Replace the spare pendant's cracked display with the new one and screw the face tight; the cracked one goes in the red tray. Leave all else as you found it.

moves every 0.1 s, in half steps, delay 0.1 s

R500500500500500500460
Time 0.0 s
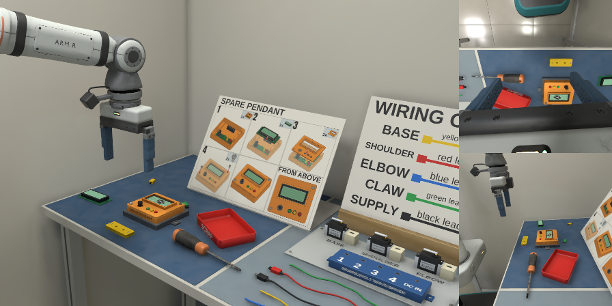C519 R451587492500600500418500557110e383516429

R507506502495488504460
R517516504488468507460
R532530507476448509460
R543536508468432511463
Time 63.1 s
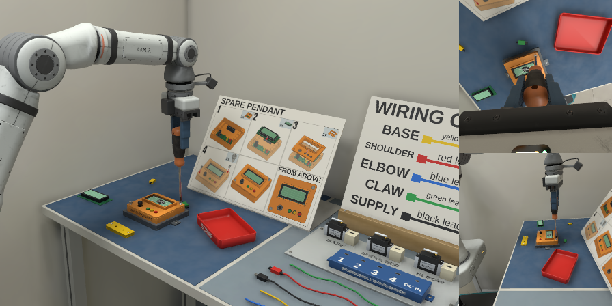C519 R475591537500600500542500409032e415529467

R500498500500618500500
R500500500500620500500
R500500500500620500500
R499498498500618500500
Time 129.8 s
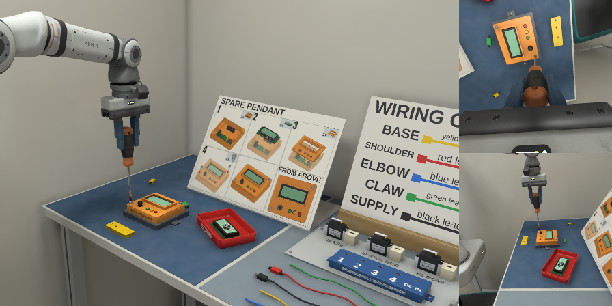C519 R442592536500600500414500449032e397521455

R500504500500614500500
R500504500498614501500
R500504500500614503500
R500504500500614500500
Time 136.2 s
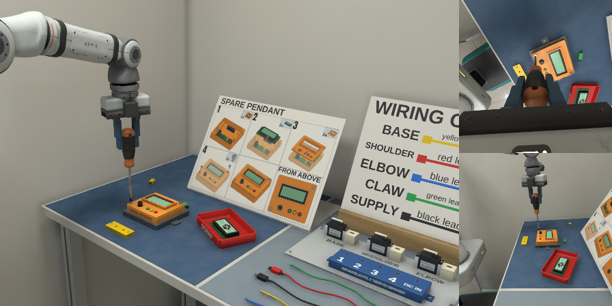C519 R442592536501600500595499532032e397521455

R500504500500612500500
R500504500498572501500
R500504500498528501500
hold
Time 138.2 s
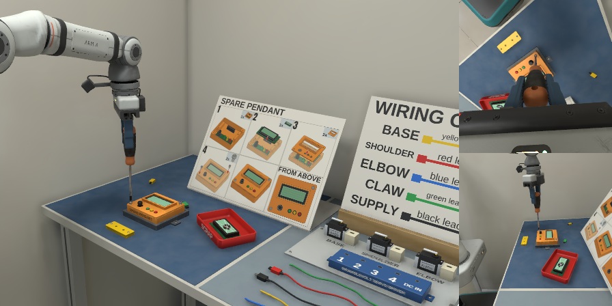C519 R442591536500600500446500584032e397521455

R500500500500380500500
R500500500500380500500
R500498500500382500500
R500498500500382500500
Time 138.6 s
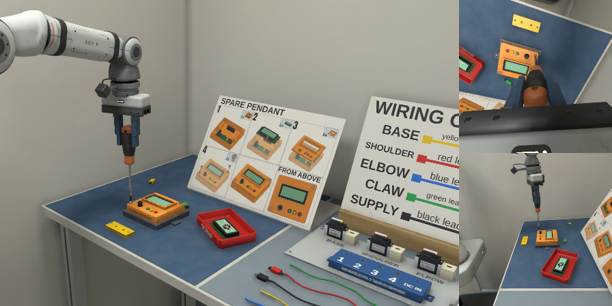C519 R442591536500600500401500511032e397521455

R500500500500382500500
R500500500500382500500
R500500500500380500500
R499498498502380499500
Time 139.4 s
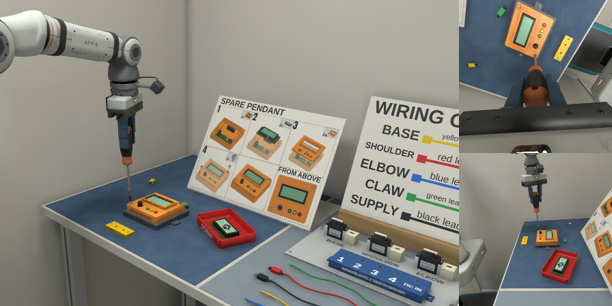C519 R442592536500600500484500401032e398521456

R499504498500594500500
R500502500500616500500
R500502500500620500500
R500502500500620500500
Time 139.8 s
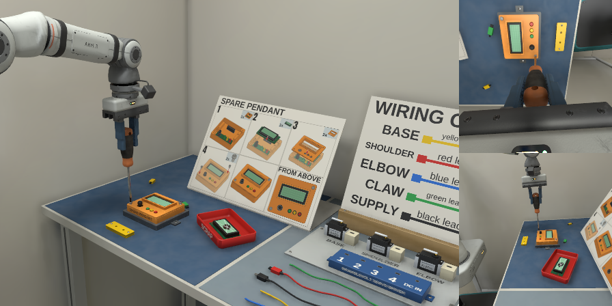C519 R442592536500600500426500433032e397521455

R500502500500618500500
R500502500498618501500
R502502499498618501500
R502502499500620500500
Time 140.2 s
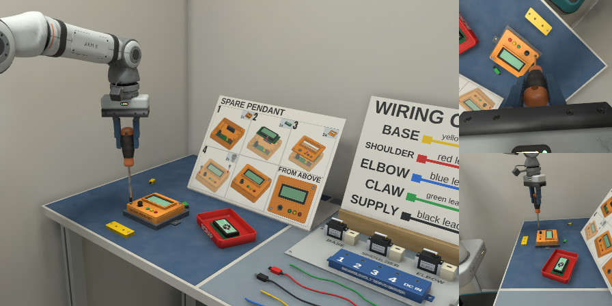C519 R442592536500600500401500515032e397521455

R500502500500620500500
R500502500500618500500
R500502500500618500500
R500502500500618500500
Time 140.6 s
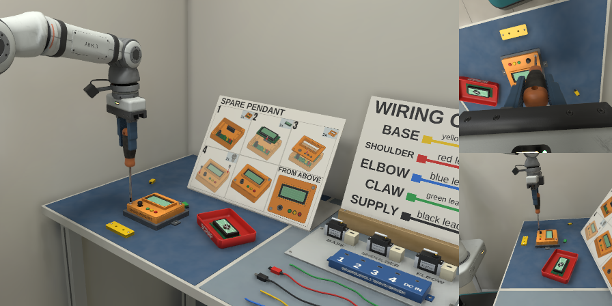C519 R442592536500600500450500586032e397521455

R500502500500618500500
R500502500500620500500
R500502500500620500500
R500502500500618500500
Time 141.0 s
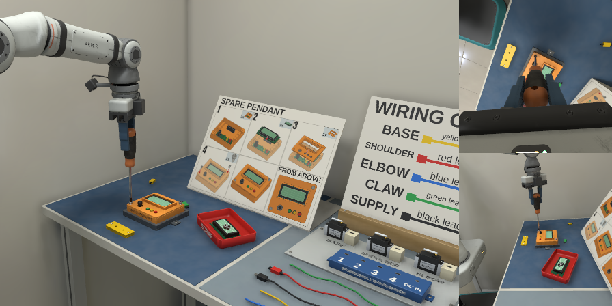C519 R442592536500600500536500593032e397521455

R500502500500618500500
R500502500500618500500
R500502500500618500500
R500502500500620500500
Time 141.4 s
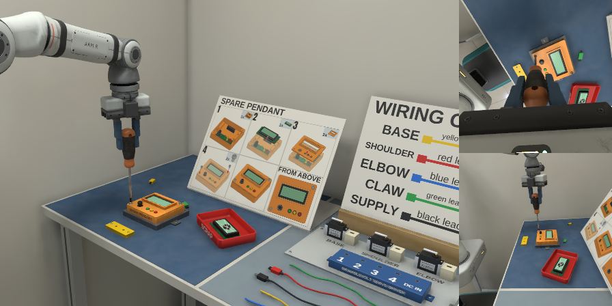C519 R442592536501600500595499532032e397521455

R500500500500612500500
R500494500500570500500
R500490500500516500500
R500490500500454500500
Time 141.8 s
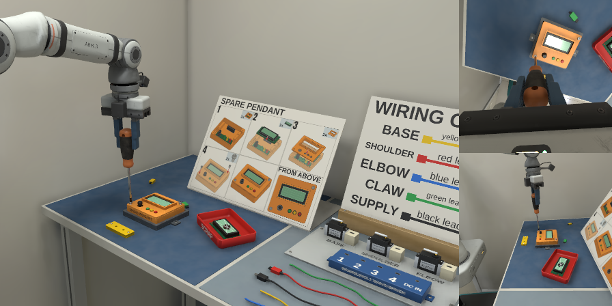C519 R442592536500600500595500469032e397521455

R500494500500406500500
R500498500500386500500
R500498497500382500500
R500500497500382500500
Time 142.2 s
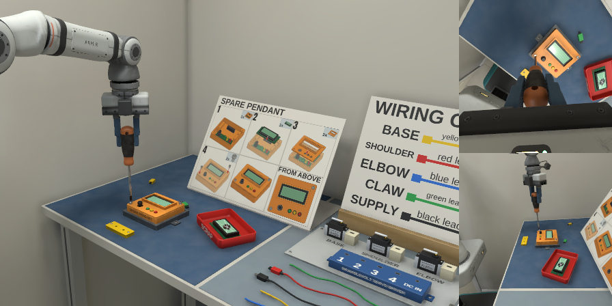C519 R442591536501600500593499536032e397521455

R500500500498382501500
R500500500498382501500
R500498500500382500500
R499498498500380500500
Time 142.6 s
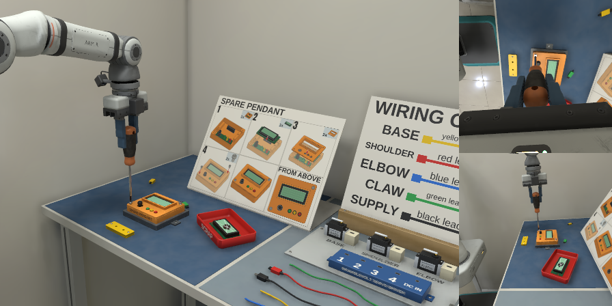C519 R442591536500600500531500595032e397521455

R500498500500380500500
R500500500500382500500
R500500500500382500500
R500500500500382500500
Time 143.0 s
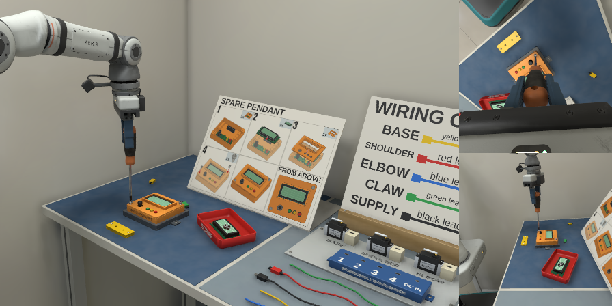C519 R442591536500600500446500584032e397521455

R500500500500382500500
R500498500500380500500
R500498500500380500500
R500500500500382500500
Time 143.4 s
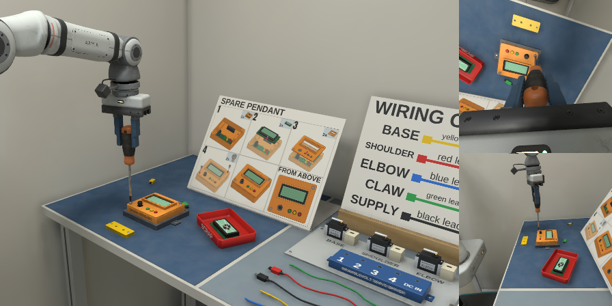C519 R442591536500600500401500511032e397521455

R502500499500382500500
R499498498500382500500
R500498500500382500500
R500500500502380499500
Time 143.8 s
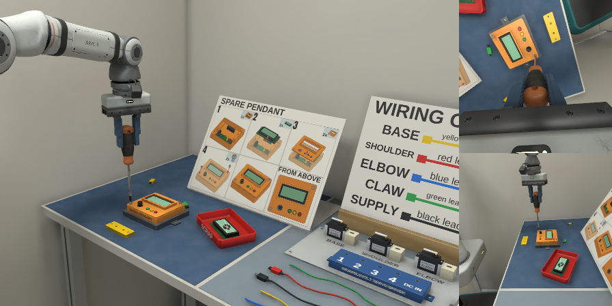C519 R442591536500600500429499430032e398521456

R500500500502388499500
R499506498500430500500
R500510500
R500508500500496500500
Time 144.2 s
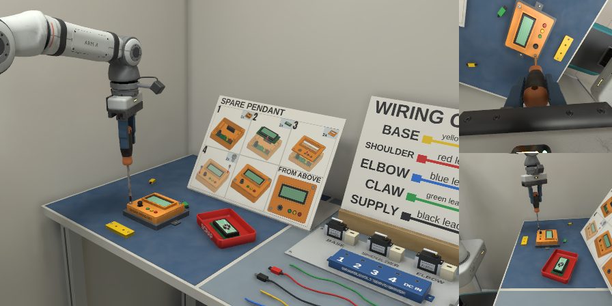C519 R442592536500600500485500401032e397521456

hold
R500502500
hold
R500502500500508500500
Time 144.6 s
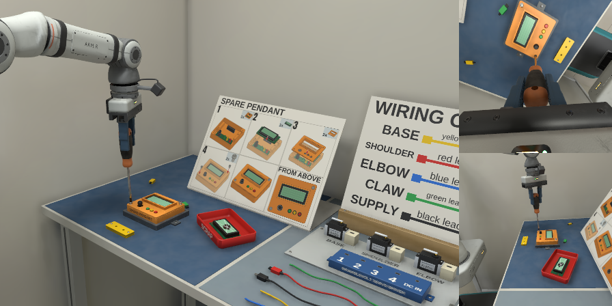C519 R442592536500600500486500401032e397521456

R500502500500550500500
R500502500500594500500
R500502500500616500500
R500502500500620500500
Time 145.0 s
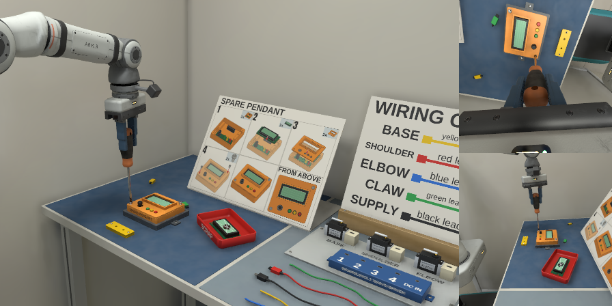C519 R442592536500600500443500418032e397521455

R500502500500620500500
R502502499498618501500
R502502499500618500500
R500502500500620500500
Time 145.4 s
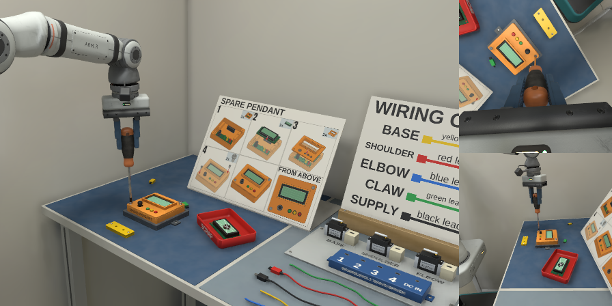C519 R442592536500600500400500493032e397521455

R500502500500620500500
R500502500500618500500
R500502500500618500500
R500502500500618500500
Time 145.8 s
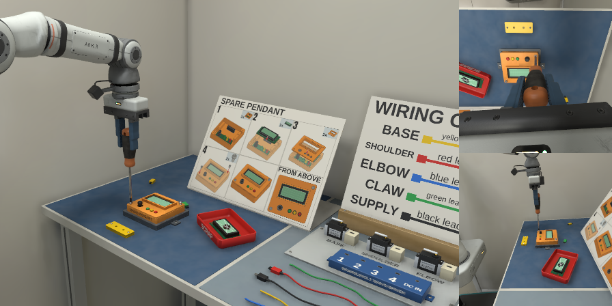C519 R442592536500600500432500573032e397521455

R500502500500620500500
R500502500500620500500
R500502500500618500500
R500502500500618500500
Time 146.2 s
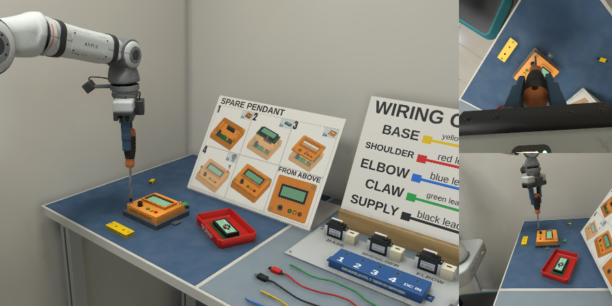C519 R442592536501600500514500599032e397521455

R500502500500618500500
R500502500500618500500
R502502499500620500500
R502502499500620500500
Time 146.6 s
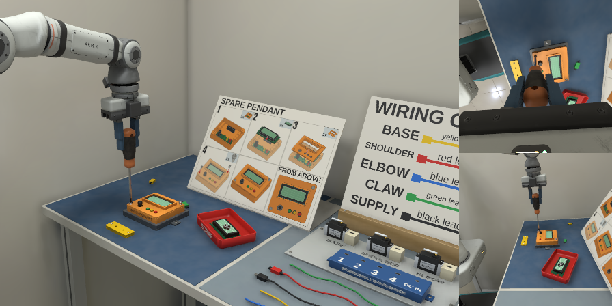C519 R442592536501600500585500552032e397521455

R500502500500618500500
R500500500500610500500
R500494500500570500500
R500488500500518500500
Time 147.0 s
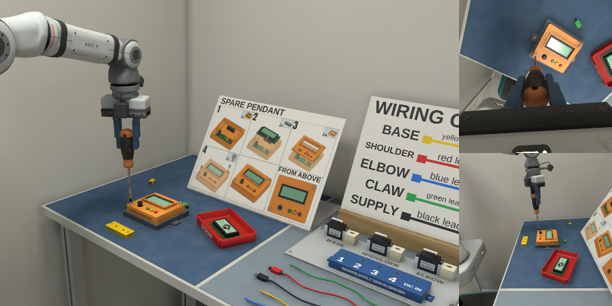C519 R442592536500600500596500473032e397521455

R500490500500454500500
R499496498500406500500
R499500498500386500500
R500498500500382500500
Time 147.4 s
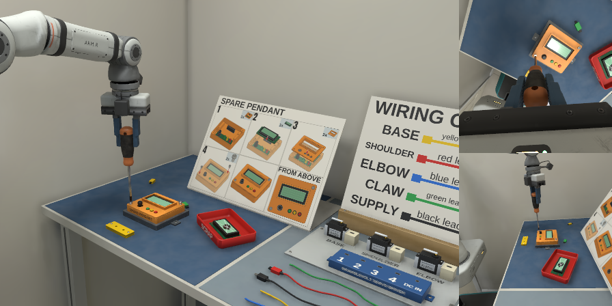C519 R442591536500600500599500515032e397521455

R500498500500382500500
R500500500500382500500
R500500500500382500500
R500498500500382500500
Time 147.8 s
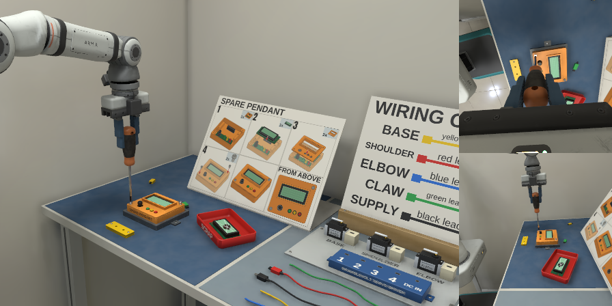C519 R442591536500600500551499586032e397521455

R502498499498380501500
R502498499500380500500
R500500500500382500500
R499500498500382500500
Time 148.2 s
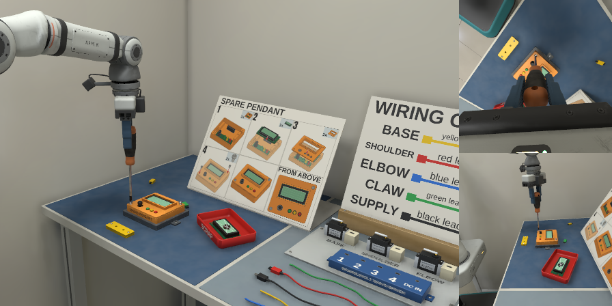C519 R442591536500600500466500594032e397521455

R500500500500382500500
R500500500500382500500
R500498500500380500500
R500498500500380500500
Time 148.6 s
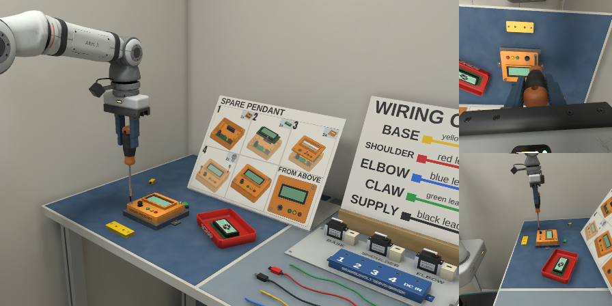C519 R442591536499600500406499533032e398521455

R500500500502382499500
R500500500502382499500
R499498498500382500500
R500498500500382500500
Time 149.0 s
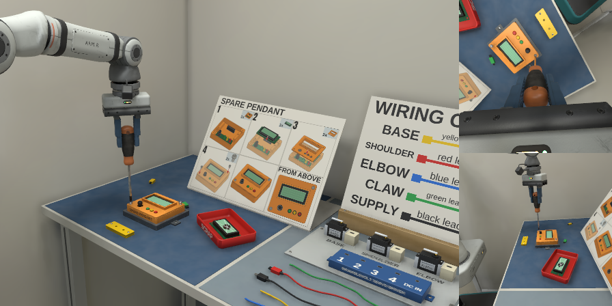C519 R442591536500600500415500447032e397521455

R500500500500380500500
R500500500500388500500
R500506500502430499500
R500512500502484499500
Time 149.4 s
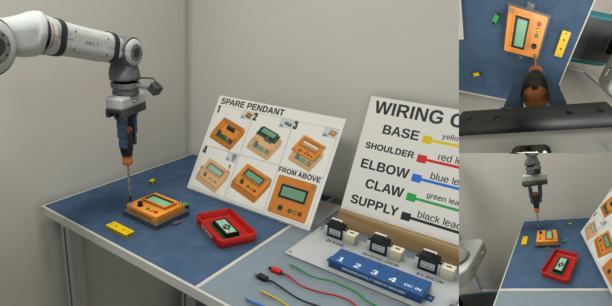C519 R442591536500600500481500402032e398521456

R499508498500546500500
R500502500500594500500
R500502500500614500500
R500502500500618500500
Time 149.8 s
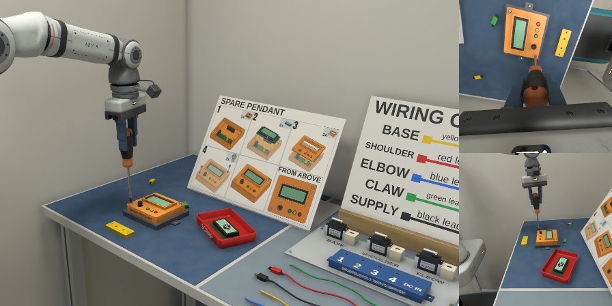C519 R442592536500600500442500418032e397521455

R500502500500620500500
R500502500500620500500
R500502500500618500500
R500502500500618500500
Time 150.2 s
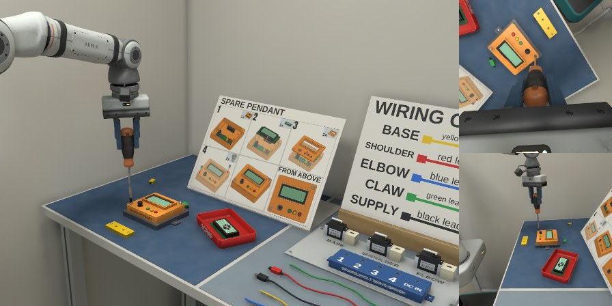C519 R442592536500600500400500493032e397521455

R502502499500618500500
R502502499501618502500
R500502500500620500500
R500502500498620501500
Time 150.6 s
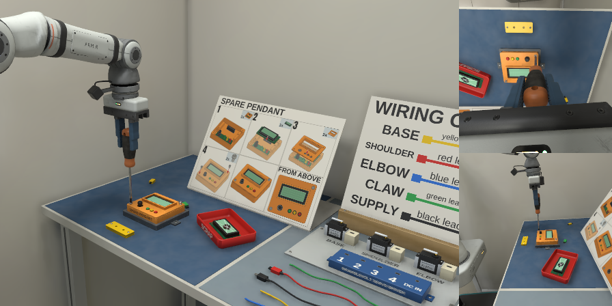C519 R442592536500600501432500573032e397521455

R500502500498618501500
R500502500500618500500
R499502498500618500500
R500502500500620500500
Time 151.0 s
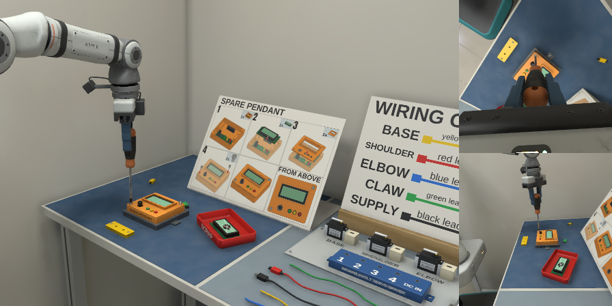C519 R442593536501600500514500599032e397521455

R500502500500620500500
R500502500500618500500
R500502500500618500500
R502502499501618502500
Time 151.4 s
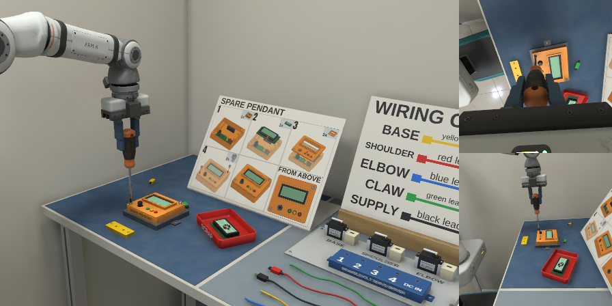C519 R442593536501600500585499552032e397521455

R500502500500620500500
R500502500500612500500
R500502500500570500500
hold
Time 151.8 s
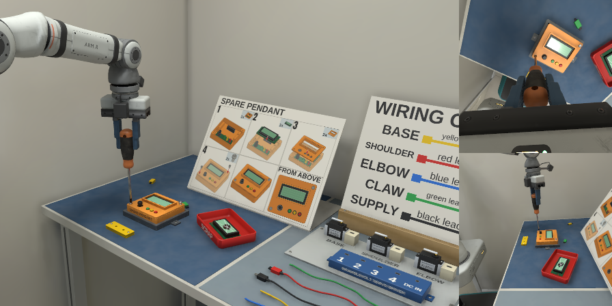C519 R442593536500600500596500473032e397521455

hold
hold
R500494500
R500488500500492500500
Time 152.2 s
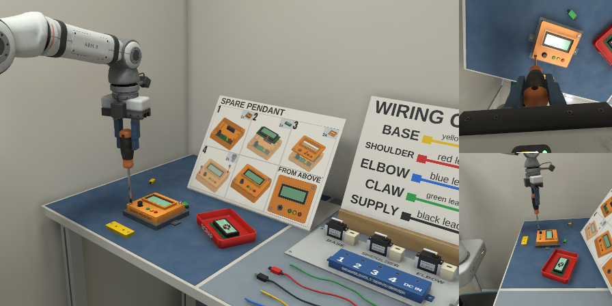C519 R442592536500600500595500468032e397521455

R500490500500450500500
R500496500500406500500
R500498500500386500500
R500498500500382500500
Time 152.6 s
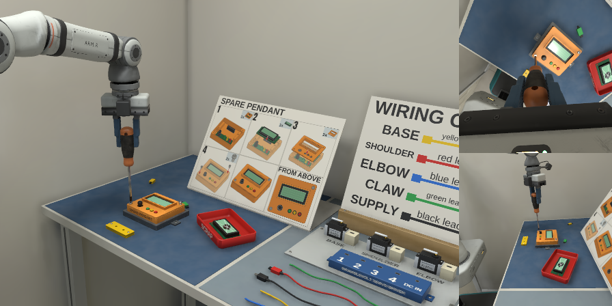C519 R442591536500600500597500525032e397521455

R499498498500382500500
R500500500500382500500
R500500500500380500500
R500500500500380500500
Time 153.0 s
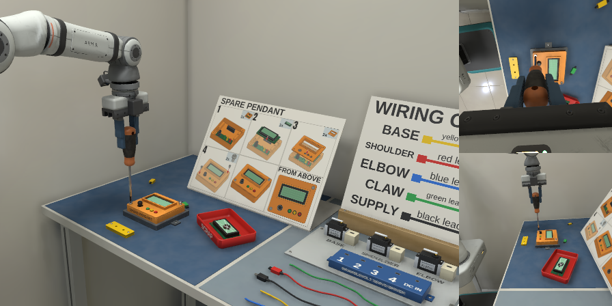C519 R442591536500600500541500591032e397521455

R500498500500382500500
R502498499500382500500
R502500499500382500500
R499500498499382498500
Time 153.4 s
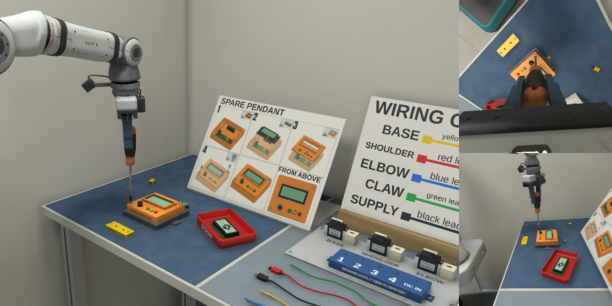C519 R442591536500600501456499590032e397521455

R499498498499382498500
R500498500500380500500
R500500500500380500500
R500500500500382500500
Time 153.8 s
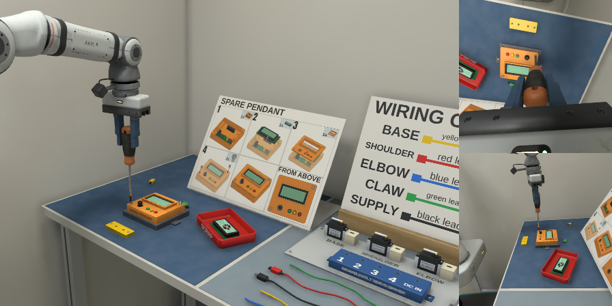C519 R442591536500600500402500522032e397521455

R500498500500382500500
R500498500500382500500
R500500500500382500500
R500500500500380500500
